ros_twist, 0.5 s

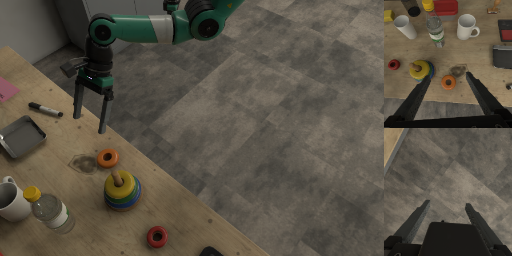R 373 -234 896, 1 0 -100, 0 -100 0, 80. L 462 468 1100, 21 48 -85, 91 -41 0, 80. Base. Camera 125 891 1719, 9 -58 -81, -99 -15 0

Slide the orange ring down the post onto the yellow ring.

right_twist: {linear: {x: 0.000, y: 0.000, z: -0.099}, angular: {x: 0.00, y: 0.00, z: 0.00}}
right_gripper: {position: 0.080}
left_twist: {linear: {x: 0.000, y: 0.000, z: -0.099}, angular: {x: 0.00, y: 0.00, z: 0.00}}
left_gripper: {position: 0.080}
cmd_vel: {linear: {x: 0.000, y: 0.000}, angular: {z: 0.000}}
